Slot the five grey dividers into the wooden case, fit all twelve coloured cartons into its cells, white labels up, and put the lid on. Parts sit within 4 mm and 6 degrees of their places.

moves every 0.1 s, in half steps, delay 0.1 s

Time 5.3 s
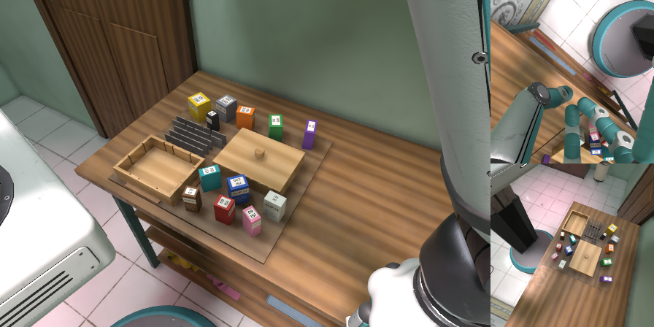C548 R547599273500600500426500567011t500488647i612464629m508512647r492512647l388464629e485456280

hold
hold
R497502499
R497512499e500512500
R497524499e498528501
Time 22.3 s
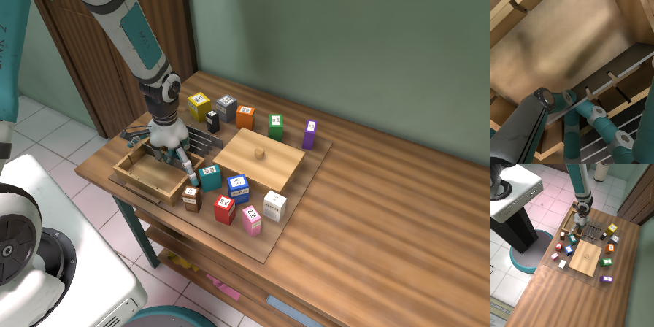C548 R452657398490599505551501586001t500494646i612464629m506508644r494508645l388464629e449504349

hold
Rt500493500m503504500r497504500
hold
Rt500493500
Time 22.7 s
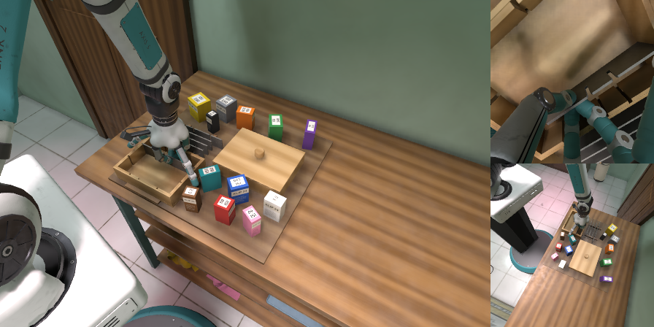C548 R452657398490599505551501586004t500491646i612464629m507508644r493509644l388464629e449504349

Rt500495500m503504500r497505500
Rt500499500m501502501r499502501
Rt500502501m500501502r500501502
Rr503497500
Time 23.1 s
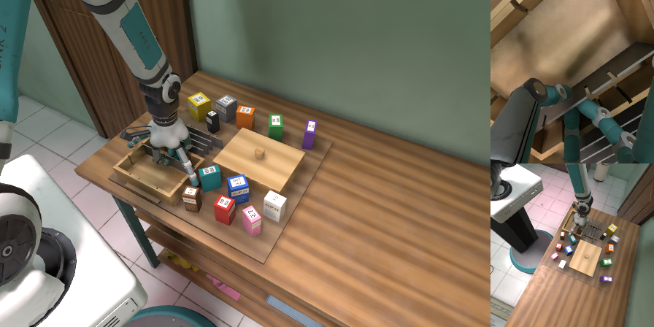C548 R452657398490599505551501586014t500486646i612464629m510512645r491512644l388464629e449504349

Rr504496500
R499500498m499499500r503498500
Rr500501502
Rm499499500r498502501
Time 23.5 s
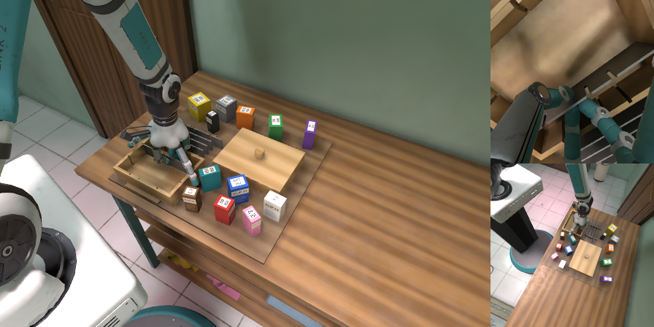C548 R452657398490599505551501586009t500488647i612464629m509512646r494509645l388464629e449504349

Rr498502501
R501494497
R501470497
R501448502
R506446520494500499500
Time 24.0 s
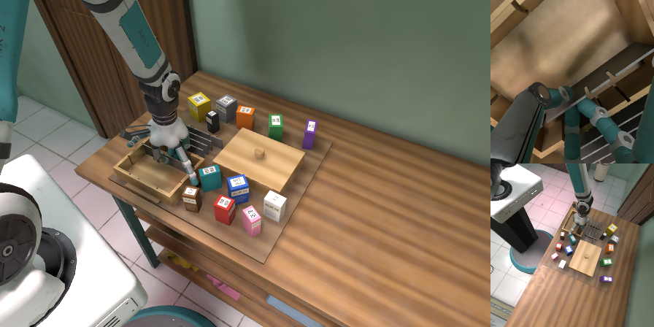C548 R452653398490599505551501586011t500488647i612464629m508511646r492511646l388464629e448500346

R510460544488500496500
R515478569477500491500
R519492583469500489500
R520498585468500488500
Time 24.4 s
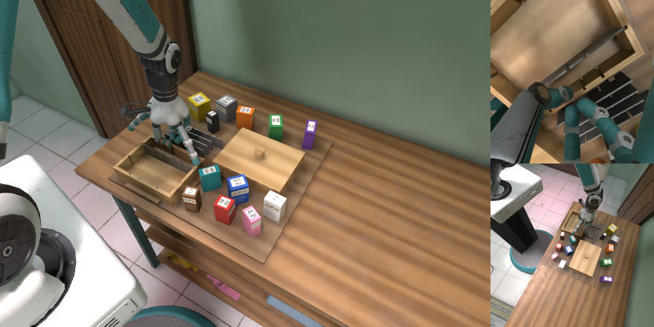C548 R455646410494600492551510585011t500488647i612464629m508511646r492511646l388464629e447507353

R518500574471500488500
R517502568474500491500
R514504565477500491500
R512514557483500492500
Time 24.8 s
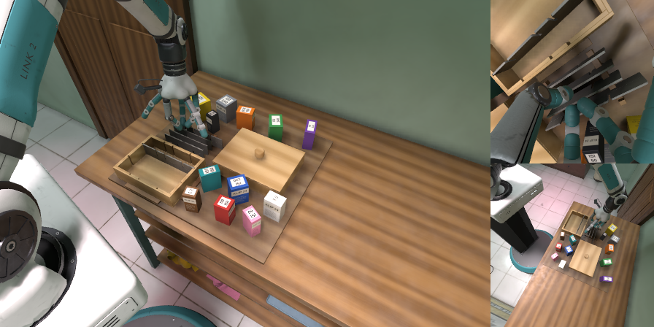C548 R459646426502595470553524581011t500488647i612464629m508511646r492511646l388464629e447527366

R510524544489500495500
R507518522496500498500
R502506506499500498500
hold
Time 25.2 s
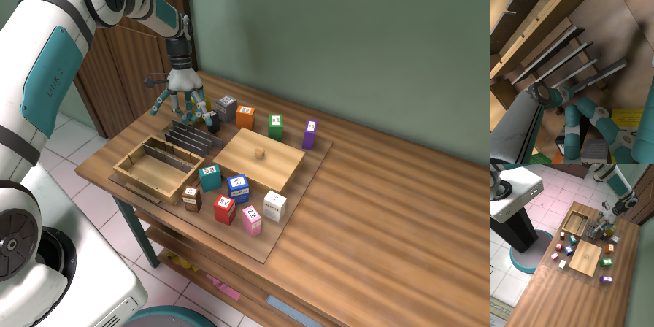C548 R461650434505593463554529579011t500488647i612464629m508511646r492511646l388464629e447539370

hold
R502506492508500512500
R504516488514498522500
R505520489511498517500
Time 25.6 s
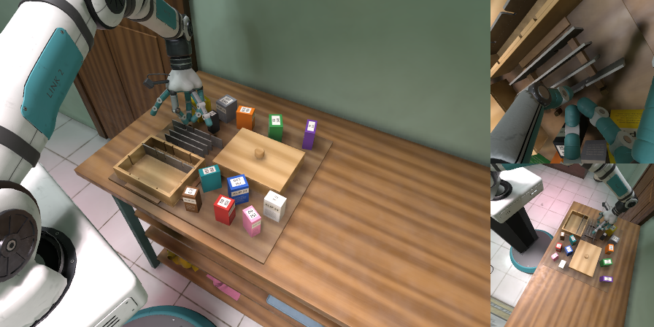C548 R461652433500594466552529580011t500488647i612464629m508511646r492511646l388464629e449536369

R501522494
R499520498
R499514498
R501508497
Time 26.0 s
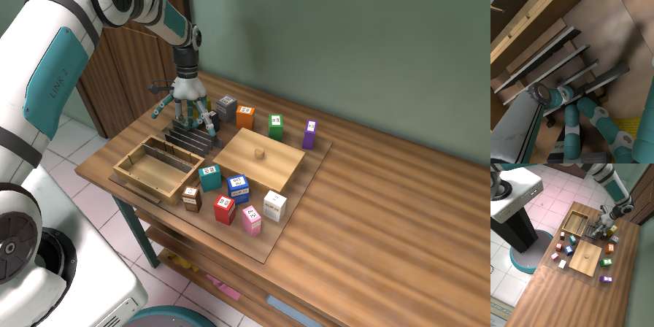C548 R461657433496595469550529582011t500488647i612464629m508511646r492511646l388464629e450538370

R501504497
hold
hold
hold
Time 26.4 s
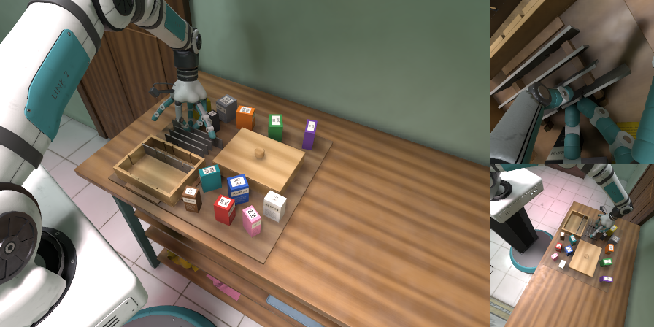C548 R461658433496595469550529582011t500488647i612464629m508511646r492511646l388464629e450539370

R501498497t500507498m493491494r507491494
hold
Rt500506498m493491493r507491493
Rt500507496m493492493r507492493
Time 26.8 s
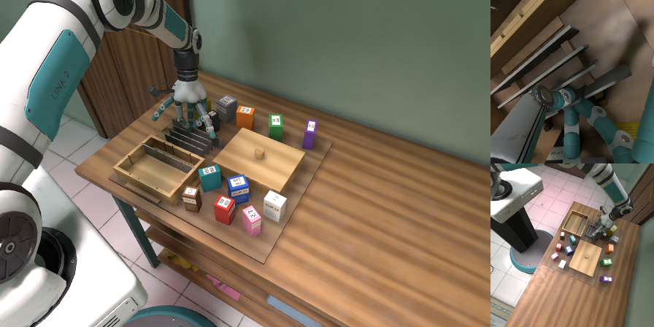C548 R461658433496595469550529582002t500491647i612464629m506507644r494507644l388464629e450539370

Rt500511494r507492493
Rt500514493
Rt500515493
Rt500515492
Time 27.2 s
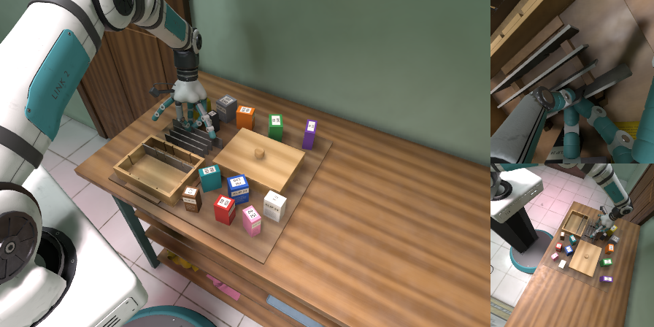C548 R461658433496595469550529582001t500493647i612464629m506507644r494507644l388464629e450539370

Rt500516490m493492494r506492494
Rt500516488m494492494
Rt500515489
Rt500513490
R501496497t500513490
R501484497
R501468497t500514489
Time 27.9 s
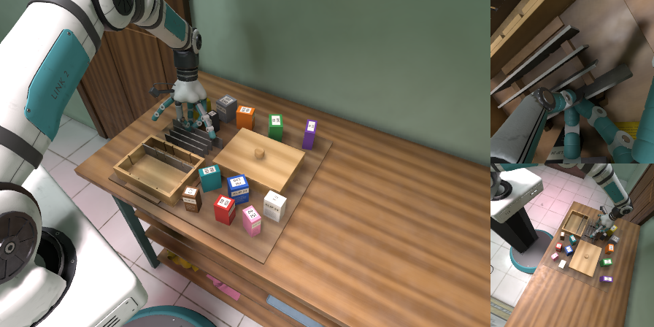C548 R461658433496595469550529582002t500494646i612464629m506508644r494508644l388464629e450538370

R499446496
R496434491t500515489r506491493
R487438473502500499500
R473456448503500501500t500515491
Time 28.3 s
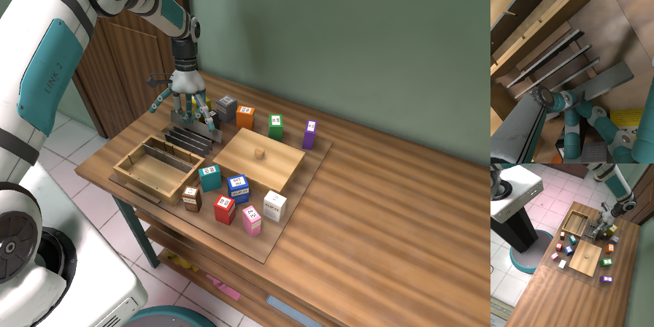C548 R461646432496595469550528582001t500494645i612464629m506508644r494508644l388464629e449528366

R459474424507500500500t500514493
R450488406509500499500t500512494
R443494396512500499500t500513494
R445496395512500499500t500513493
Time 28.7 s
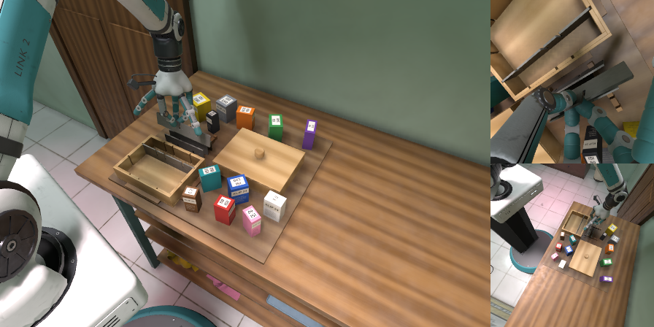C548 R451642415497597475550523583001t500494646i612464629m506508644r494508644l388464629e444509355

R448498400510500501500
R453498411507500500500
R462498429504500499500
R475498447504500499500
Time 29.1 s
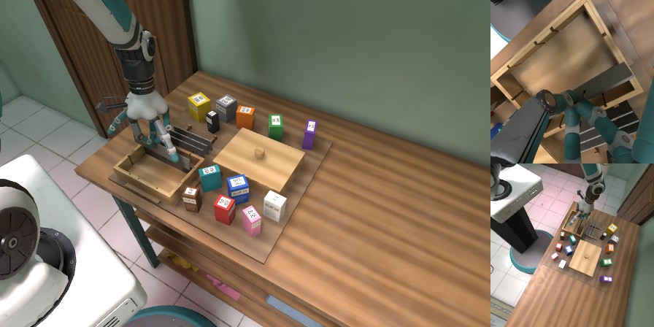C548 R440642395497598483550516585001t500495647i612464629m506508644r494508644l388464629e439497344

R486500471
R495498489
R501498497498500501500
hold
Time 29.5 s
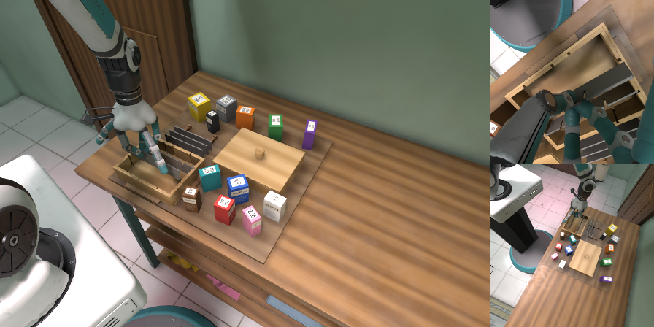C548 R437642390497599484550515585001t500495647i612464629m506508644r494508644l388464629e438496342

R502500499
R500506500502500499500
R500512500503502498500
R499512498503502498500
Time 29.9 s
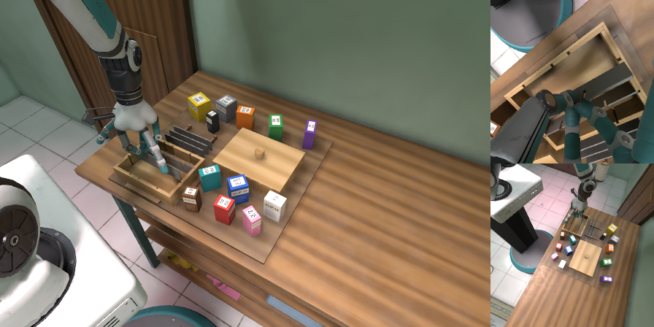C548 R438643391498599485550515585001t500495647i612464629m506508644r494508644l388464629e438497343

R501506497
R499502496
R498500494
R497500495
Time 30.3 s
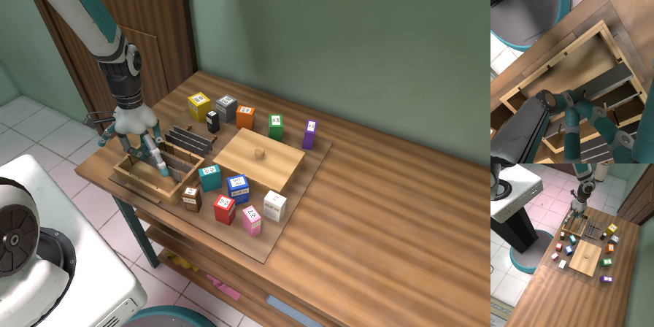C548 R437645390498599486551513585001t500495647i612464629m506508644r494508644l388464629e437497344

R497500495
R499504496499500498500
R501508497
R501510497499498496500
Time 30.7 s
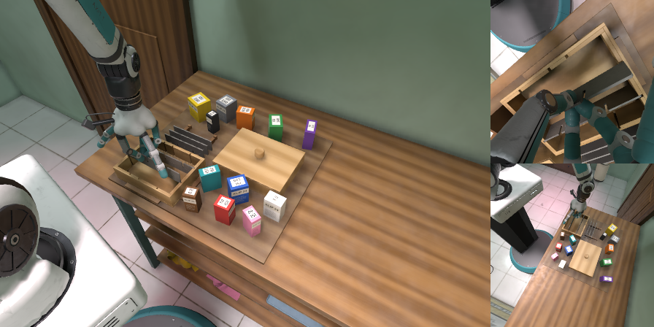C548 R437646390499599485551513585001t500495647i612464629m506508644r494509644l388464629e437498345

R502508499
R503504501499500498500
R504500502499502498500
hold
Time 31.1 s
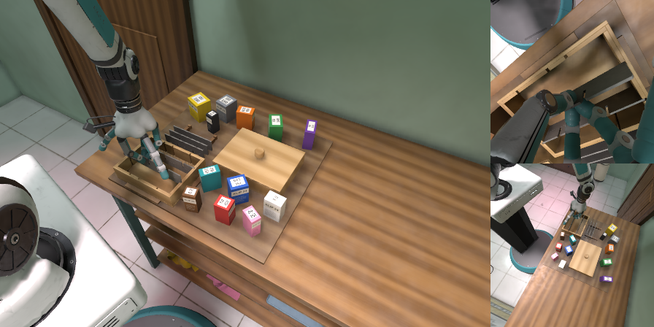C548 R438648390501599484551513585001t500495647i612464629m506508644r494508644l388464629e437499346

R503498501499502498500
R502500499
R499500496
R498500494501496497500
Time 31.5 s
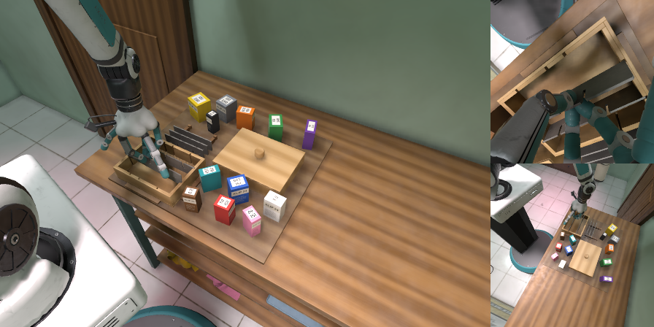C548 R438648391502599483552513584001t500495647i612464629m506508644r494508644l388464629e437500346

R496500493
R497502495499498498500
R499502498499502498500
R500500500499502498500
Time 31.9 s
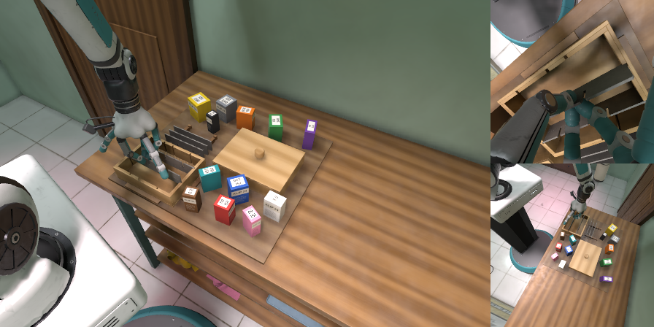C548 R437648390503598483551513585001t500495647i612464629m506508644r494508644l388464629e436500347

hold
R499498498
hold
hold
R499498498499500498500
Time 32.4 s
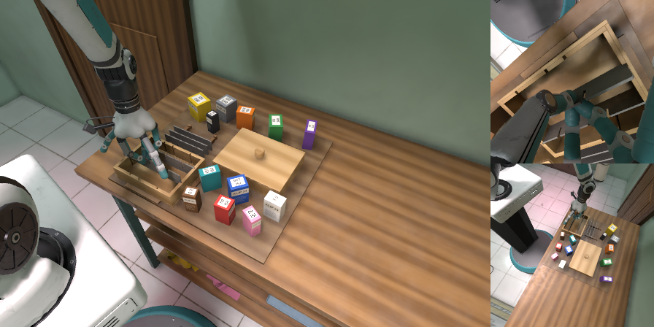C548 R437649390504598483552513585001t500495647i612464629m506508644r494508644l388464629e435500347

R497500499498500497500
R497506499
R501514497
R501518497
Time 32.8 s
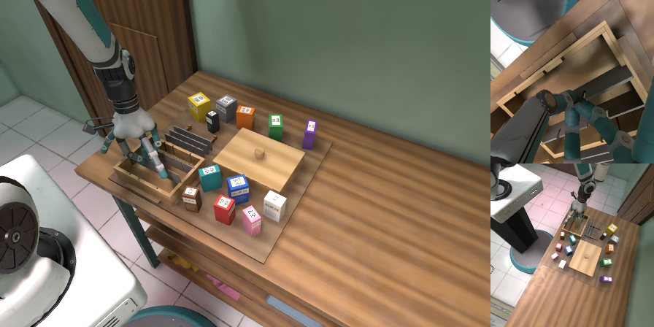C548 R437650391505598481552513585001t500495647i612464629m506508644r494508644l388464629e435502349

R501520497
R501520497
R501520497
R501514497
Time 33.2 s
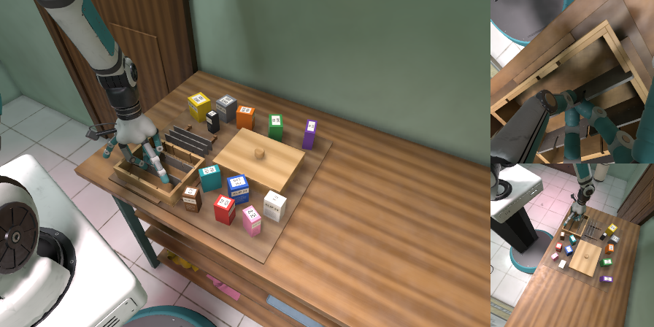C548 R437655391505598481552513585001t500495647i612464629m506508644r494508644l388464629e435505352

R499506498
hold
R501500497
hold
hold
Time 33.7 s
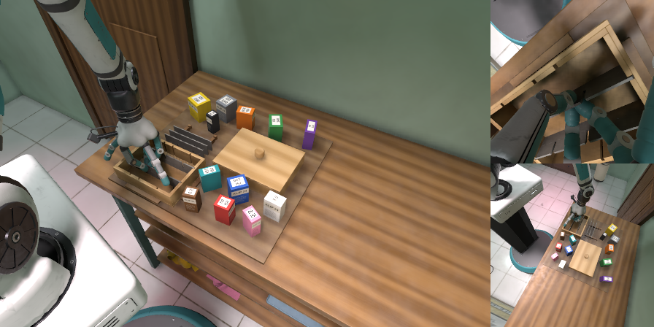C548 R437656391505598482552513585001t500495647i612464629m506508644r494508644l388464629e435506352

Rt500495500m503504500r497504500
Rt500493500
Rt500493500m503504500r497504500
Rt500494500m503504500r497504500
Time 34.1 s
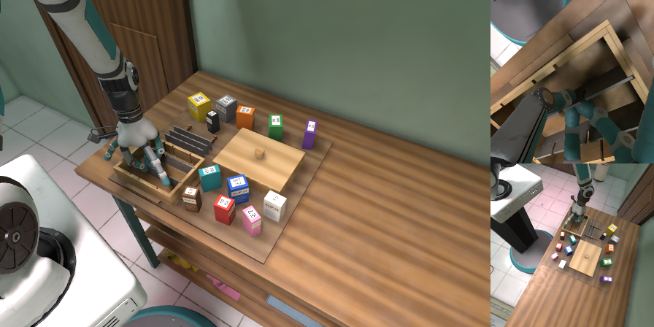C548 R437656391505598482552513585009t500490646i612464629m508511644r492511644l388464629e435506352

Rt500498500m501501501r499501501
Rt500501500m499499501r501499501
Rm497497500r503497500
Rm498497500r502497500
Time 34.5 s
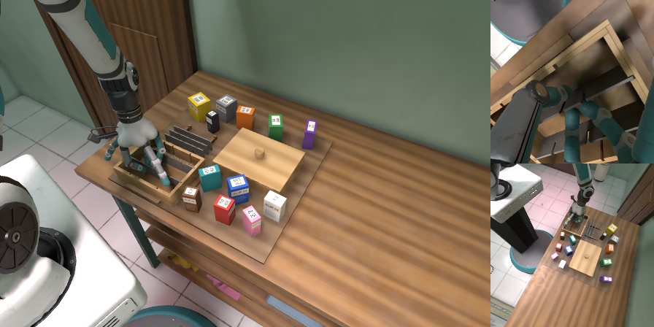C548 R437656391505598482552513585013t500487646i612464629m509513645r491513645l388464629e435506352

Rm499499501r501499501
hold
Rm500501502r499501502
hold
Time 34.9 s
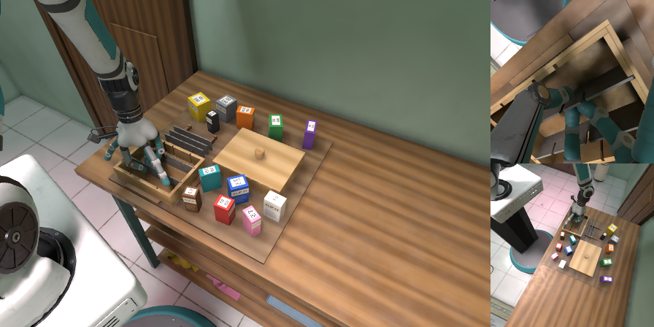C548 R437656391505598482552513585010t500488646i612464629m508511646r492511646l388464629e435506352

R502494499m500500501r500500501
R504476502
R509458511
R530464535502500503500
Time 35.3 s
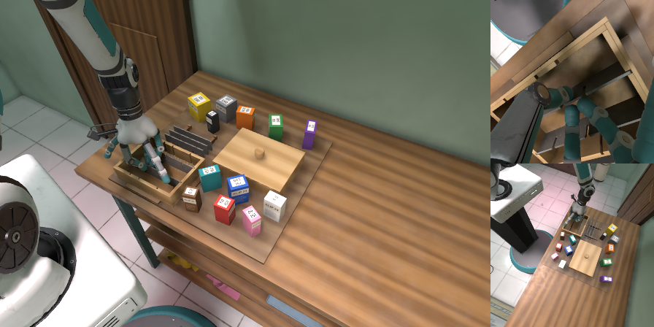C548 R438652392505598482552513585011t500488646i612464629m508511647r492512647l388464629e435503350

R552480559504500507500
R569492582506498508500
R575498592508498509500
R576500589508500509500
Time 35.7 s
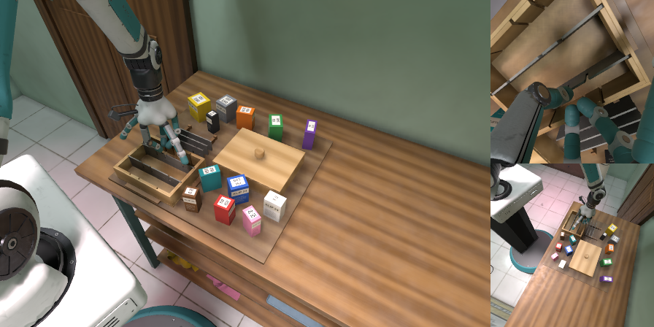C548 R451650409499599486550513586010t500488646i612464629m508511647r492511647l388464629e444508354

R570498581507500510500
R556496566506498508500
R541498547
R520498523503500501500
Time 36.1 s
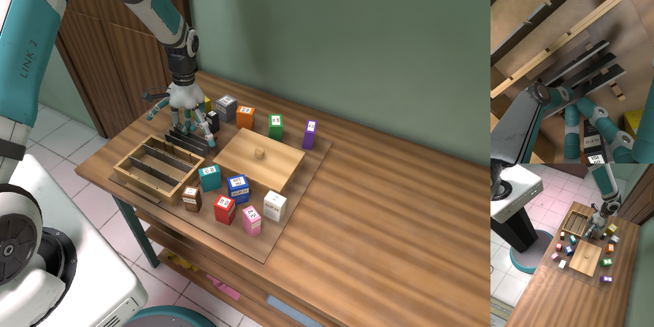C548 R464650424494599488549513586010t500488646i612464629m508511647r492511647l388464629e452517359

R506498506
hold
hold
R505484497486500507500
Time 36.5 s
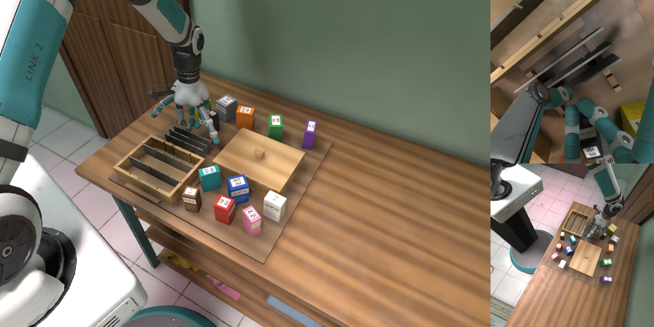C548 R464649425493599488549514586010t500488646i612464629m508511647r492511647l388464629e452517359

R512476492472500516500
R517496489477500513500
R517518486490500507500
R509516489497500502500
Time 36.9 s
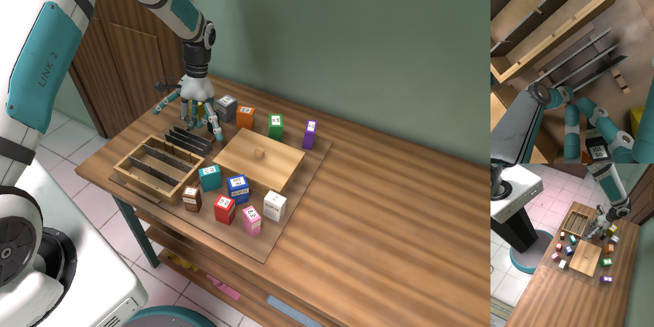C548 R467649423486596475547529583010t500488646i612464629m508511647r492511647l388464629e456524362

hold
hold
hold
R501510497
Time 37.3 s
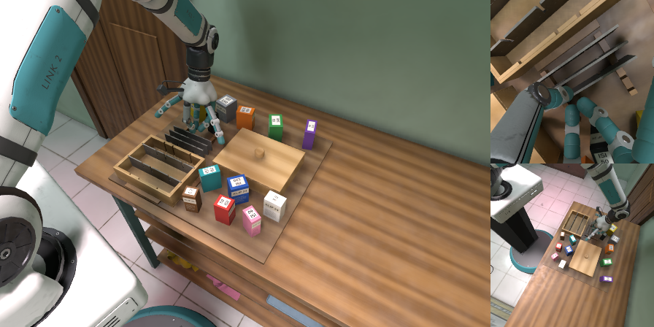C548 R468650423485596474547529583010t500488646i612464629m508511647r492511647l388464629e457525363

R501520497499500498500
R501524497
R501522497
R501520497
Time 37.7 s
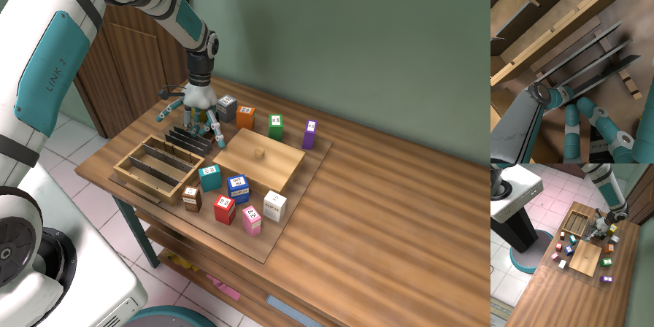C548 R468655423486595474547530583010t500488646i612464629m508511647r492511647l388464629e457528364

R501512497
R501508497
R501506497
hold
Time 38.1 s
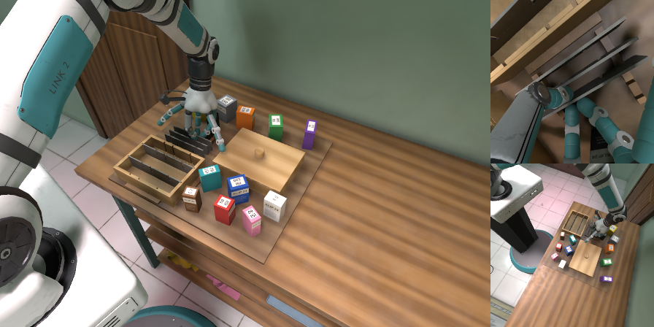C548 R468658423486595474547530583010t500488646i612464629m508511647r492511647l388464629e457530365

hold
hold
Rt500507498m493491494r507491494
hold
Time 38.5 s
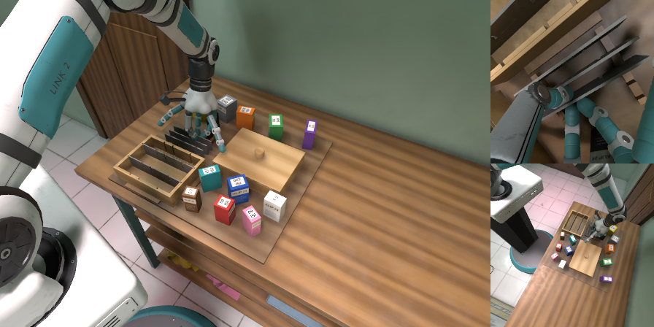C548 R468658423486596474547530583008t500490646i612464629m507510646r493510646l388464629e457530365

Rm493491493r507491493
Rt500507497m493491493r507491493
Rt500511495
Rt500514493m493492493r507492493
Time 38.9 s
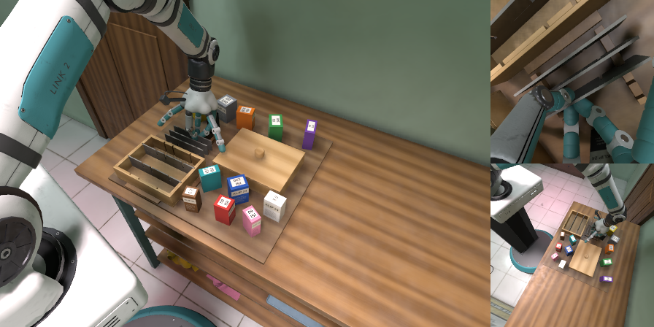C548 R468658423486596474547530583001t500492647i612464629m506507644r494507644l388464629e457530365

Rt500515492
Rt500516491
Rt500517489
Rt500517488m493491493r507491493
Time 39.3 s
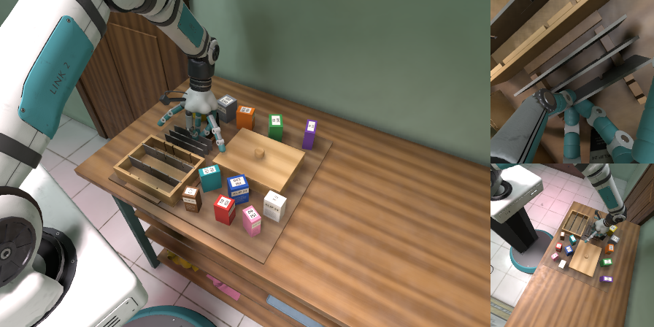C548 R468658423486596474547529583001t500494646i612464629m506508645r494508645l388464629e457530365

Rt500515488r507491493
Rt500513489
R499496498
R499480498t500514488
R498462497t500515489
R496440493500498500500t500516489
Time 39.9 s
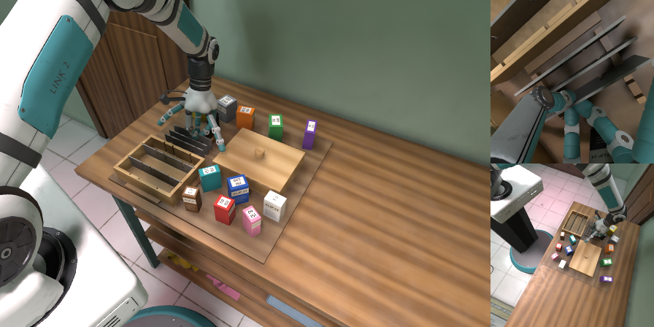C548 R468655423486596474547529583001t500493645i612464629m506508644r494508644l388464629e457527364

R491428489502492499500t500515492
R476440478503470498500t500514493
R459464467502448496500
R450482464504432495500
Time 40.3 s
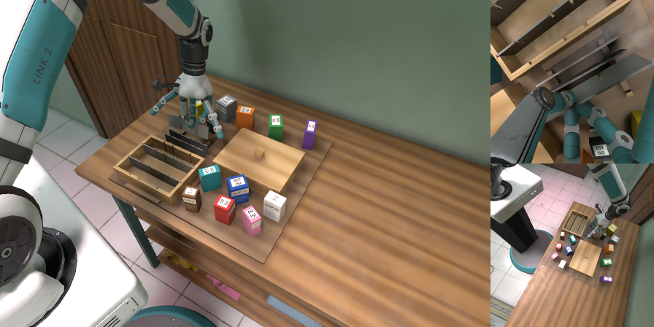C548 R464643420492596474534527590001t500494646i612464629m506508645r494508644l388464629e451516359

R451492463507424496500m494491493
R454496463507422496500
R456496462507422496500
R457498464506420498500
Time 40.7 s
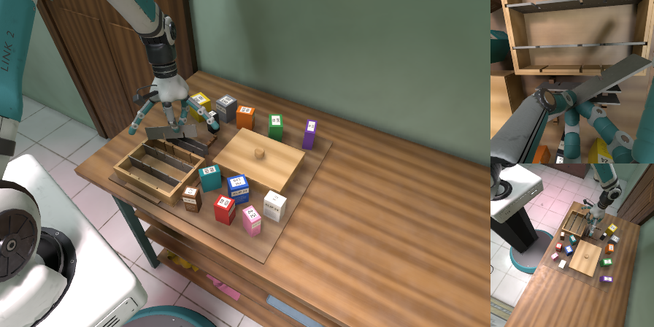C548 R454642412509597479481523595001t500495646i612464629m506509645r494508644l388464629e441507353

R456498462507422500500
R456498462508426502500
R456498462507430503500
R460498464506444501500
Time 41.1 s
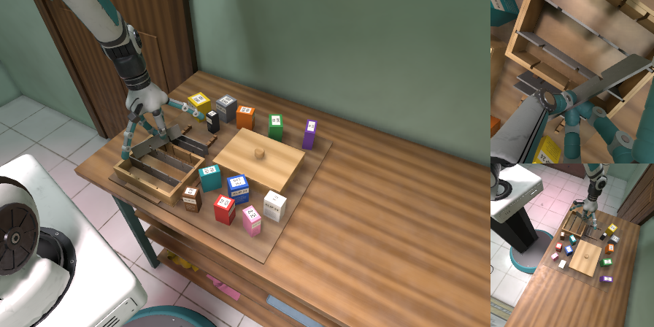C548 R443642404518598494426517566001t500495646i612464629m506509645r494508644l388464629e434499346

R466498470504460502500
R481498482501478502500
R494498492
hold
